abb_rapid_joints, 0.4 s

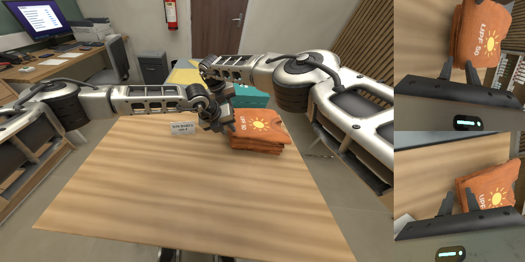R joints 94 -4 -121 35 -84 89 43, 600 -134 97, 5 -44 -90, -12 -89 43, 30. L joints 83 14 -95 90 -103 46 -107, 473 -118 97, 22 -58 -79, -18 -82 55, 30. Torso joints 377. Base. Head 0 46. Camera 121 0 451, 70 0 -72, 0 -100 0
T_ROB_R: MoveAbsJ [94.4,-3.5,-121.0,35.5,-84.5,89.1,43.2], vmax, fine, tool0;
T_ROB_R: g_MoveTo 29.8;
T_ROB_L: MoveAbsJ [83.3,14.0,-94.6,89.9,-102.5,46.3,-107.2], vmax, fine, tool0;
T_ROB_L: g_MoveTo 29.6;
Set_torso [376.8];
Set_base [0.0,0.0,0.0];
Set_head [0.1,45.8];

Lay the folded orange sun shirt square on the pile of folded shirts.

T_ROB_R: MoveAbsJ [98.9,-1.2,-118.0,42.4,-83.1,87.3,47.2], vmax, fine, tool0;
T_ROB_L: MoveAbsJ [86.8,20.1,-93.3,97.2,-100.6,50.2,-105.9], vmax, fine, tool0;
Set_base [0.0,-0.1,0.0];
Set_head [0.0,45.6];
